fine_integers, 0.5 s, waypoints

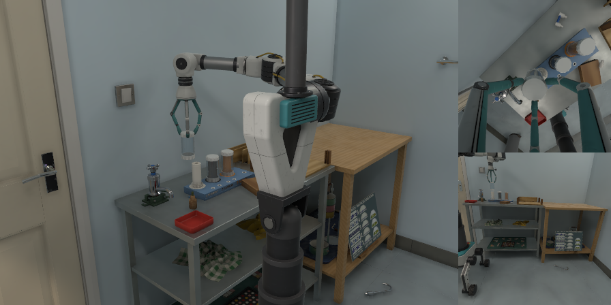R 654 -203 1077, 1 0 -100, -93 -36 -1, 52, tips 0 -33 199, 27 16 199, -28 16 199. Base. Camera -605 840 1506, 67 -68 -30, -72 -69 -1
65357,-20277,107677,-25858,17761,-69,5226,0,-3315,19851,2749,1618,19881,-2821,1623,19877,0,0,0

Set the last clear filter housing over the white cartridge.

61469,-21225,107427,-29032,12015,-49,3752,0,-2248,19647,1160,717,19481,-1451,838,19498,-4,-7,1
